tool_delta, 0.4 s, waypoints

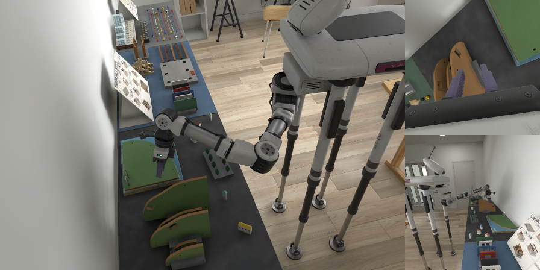R -233 882 764, -24 94 -25, 7 28 96, 34. Base. Camera 1084, -5 68 73, 100 8 0

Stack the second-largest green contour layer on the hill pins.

R493432498475476475500 B500500500
